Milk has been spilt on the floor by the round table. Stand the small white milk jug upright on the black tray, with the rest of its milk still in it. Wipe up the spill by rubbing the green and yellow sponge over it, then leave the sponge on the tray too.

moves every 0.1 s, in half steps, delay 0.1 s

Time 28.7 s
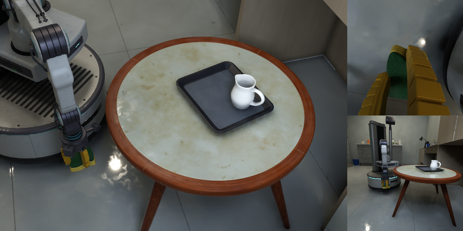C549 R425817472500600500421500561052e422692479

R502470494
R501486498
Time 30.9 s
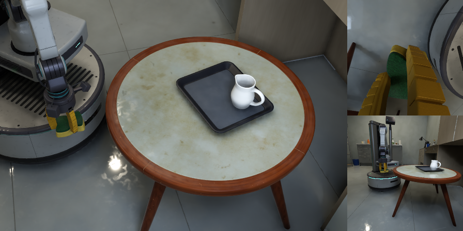C549 R422764471500600499424501565052e407648500

R515382504500498500500
R548402514498492499500
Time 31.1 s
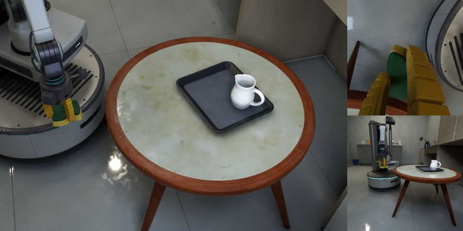C549 R422751471500600499424501565052e403641508

R582428523497486497500
R607460530497482497500
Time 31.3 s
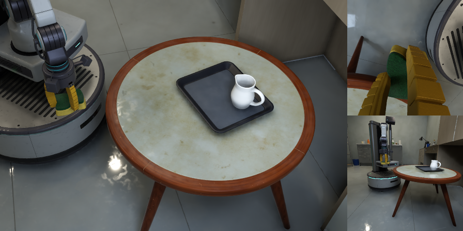C549 R426743472501600498423502564052e402636515

R620486533495482496500
R624500534495482493500
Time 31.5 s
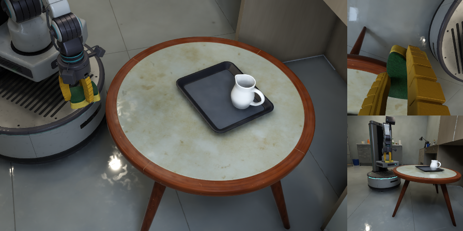C549 R437738475502600497419504558052e405635519

R626504536495484493500
R626504536495486493500
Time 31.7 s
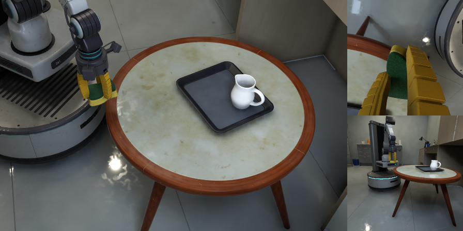C549 R453737479505600495415507551052e410637520

R625504537496488492500
R626504538496490492500
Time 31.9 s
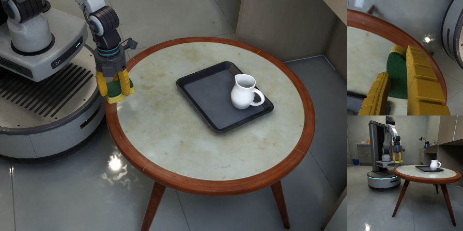C549 R462738482506600494413508548052e417639521

R626504538496490492500
R626504538498492490500
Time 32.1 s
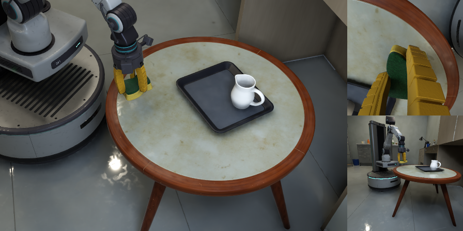C549 R479738487510599493411512544052e423642522

R625504537498494490500
R625504537498496490500
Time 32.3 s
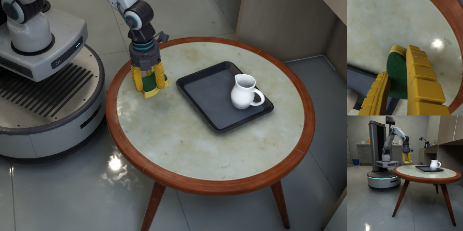C549 R492738490513599493410515541052e430647523

R626504538499498489500
R623504539500500490500
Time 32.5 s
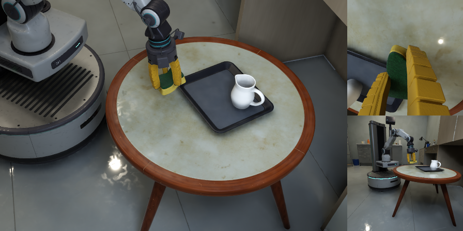C549 R501738493515599493410517540052e437652524

R620506536500500490500
R607510533499500492500
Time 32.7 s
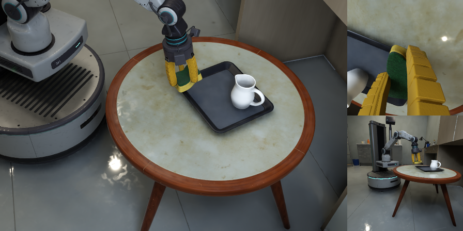C549 R517739498519598493411520540052e444660526

R588518528501500493500
R559532520
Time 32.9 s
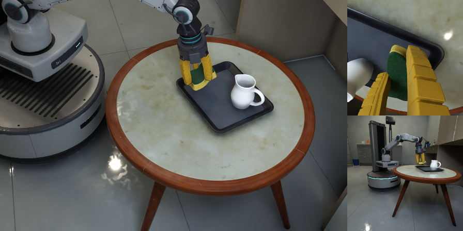C549 R526739500521598493411522540052e451669527

R532546511501500496500
R513542503
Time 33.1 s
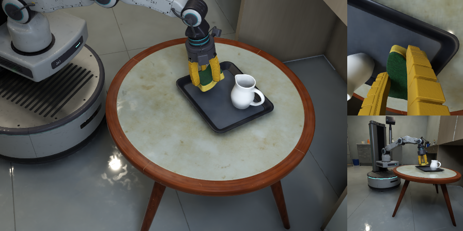C549 R534744503522597493411523540052e456679527

R504532501
R500516500
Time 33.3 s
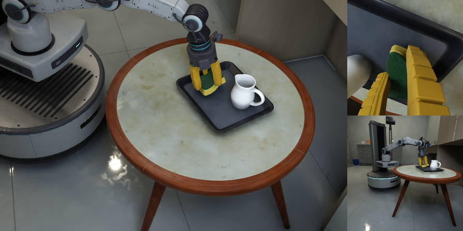C549 R535748503523597493412524541052e457681527

hold
R498498499
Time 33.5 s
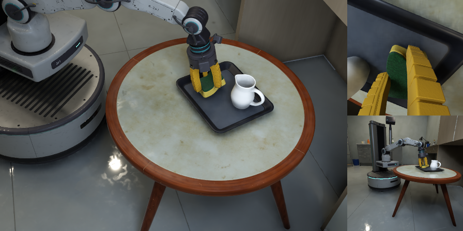C549 R535750503523597493412524541052e458682527

hold
hold
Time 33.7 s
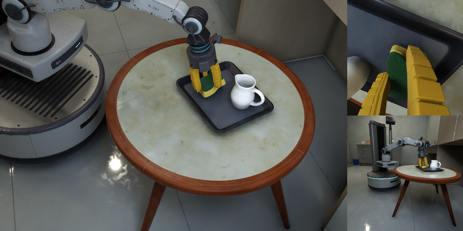C549 R535750503523597493412524541052e458682527

hold
R498498499
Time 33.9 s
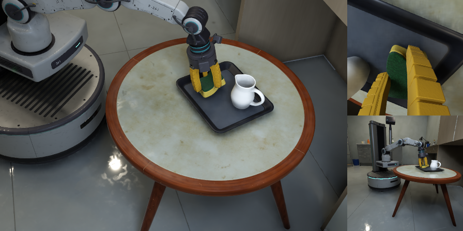C549 R535750503523597493412524541052e458682527

hold
R498496499
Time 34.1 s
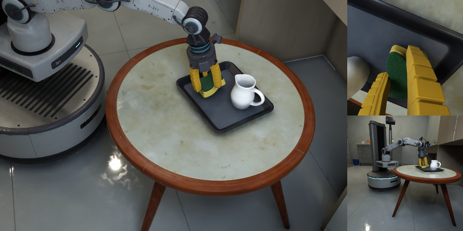C549 R535750503523597493412524541052e458682527

hold
hold
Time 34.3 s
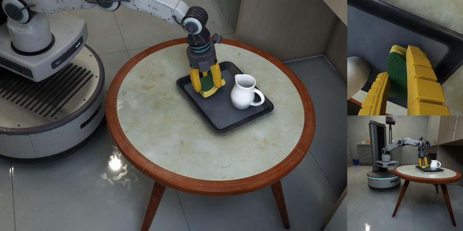C549 R535749503523597493412524541052e458682527

hold
R498500499500500500540
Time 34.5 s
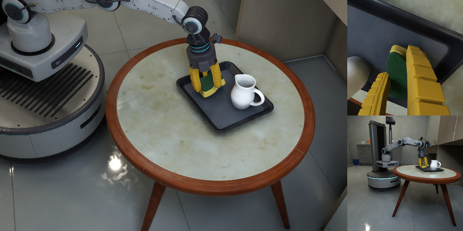C549 R535749503523597493412524541052e457682527

hold
hold
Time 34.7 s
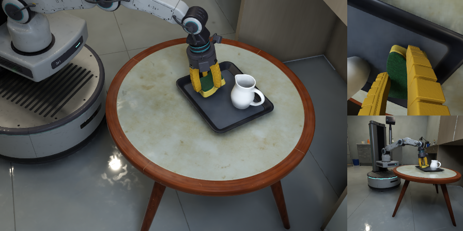C549 R534749503523597493412524541052e457682527

hold
hold
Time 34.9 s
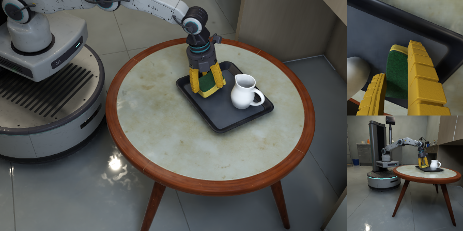C549 R534750503523597493412524541067e457682527

hold
hold
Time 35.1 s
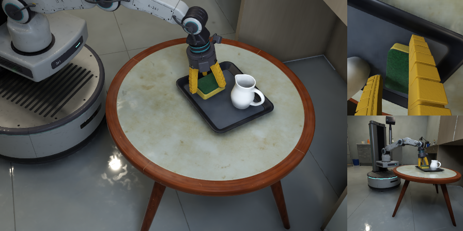C549 R534750503523597493412524541086e457682527

hold
R499494502
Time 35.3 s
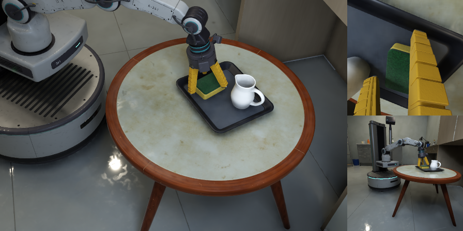C549 R534750503523597493412524541091e457682527

R496486502
R490468502
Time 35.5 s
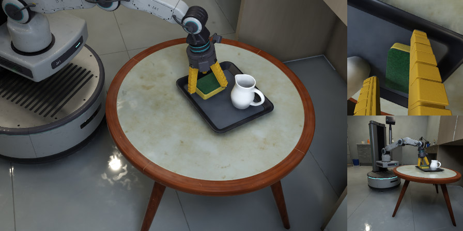C549 R534749503523597493412524541091e457681527

R485450503
R474432507
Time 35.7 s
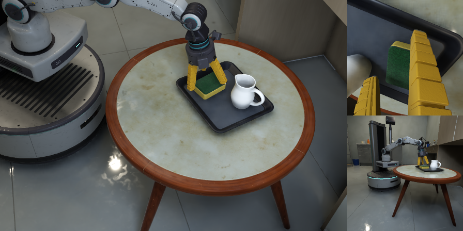C549 R533745504523597493412524540091e457679528

R460422511
R456422513
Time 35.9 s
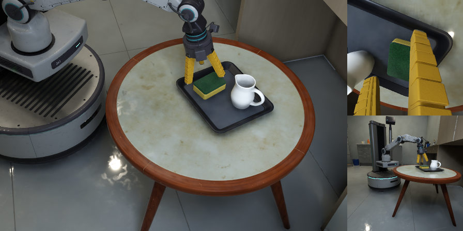C549 R530737504523597493412524540091e454673528

R459432513
R467450509
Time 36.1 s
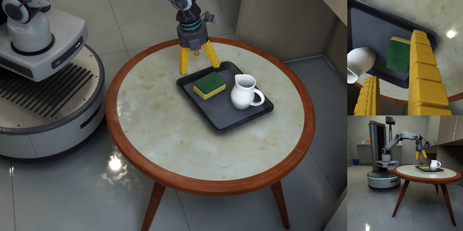C549 R527731506524597492412525540091e449664530

R478468505
R487484503
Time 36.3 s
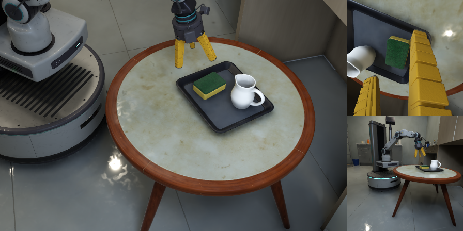C549 R522724507524597493412525540091e445659531

R494494501
hold
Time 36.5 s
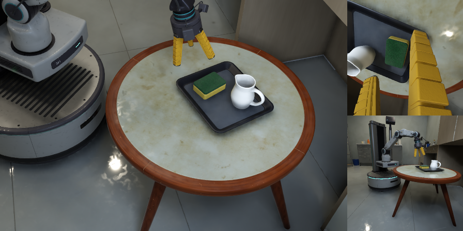C549 R521723507523597493412524540091e444657531

hold
hold
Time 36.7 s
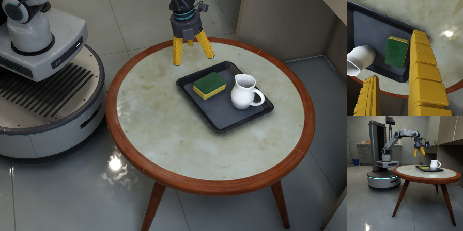C549 R521723507523597493412524541091e444657531

hold
hold
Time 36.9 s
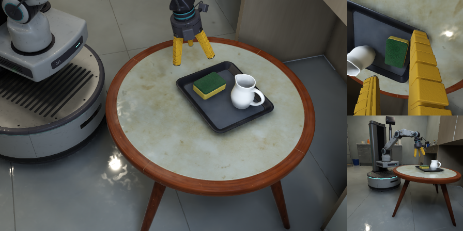C549 R521723507523597493412524541091e444657531

hold
hold
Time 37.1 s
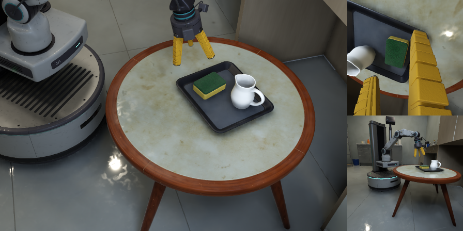C549 R521723507523597493412524541091e444657531

hold
hold
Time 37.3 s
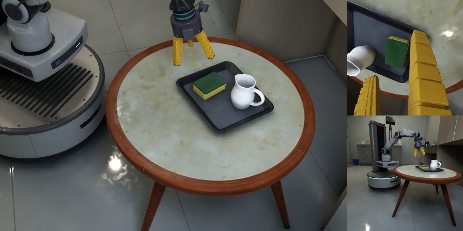C549 R521723507523597493412524541091e444657531

hold
hold
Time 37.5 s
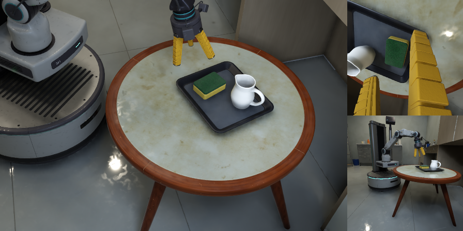C549 R521723507523597493412524541091e444657531

hold
hold
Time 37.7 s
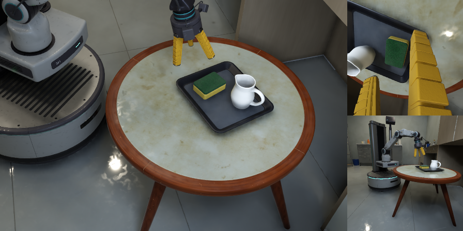C549 R521723507523597493412524541091e444657531

hold
hold
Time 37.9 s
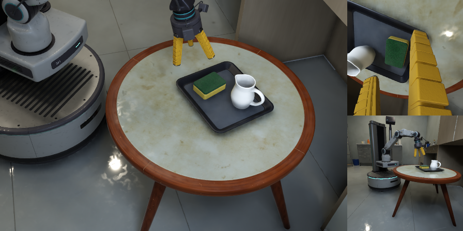C549 R521723507523597493412524541091e444657531

done
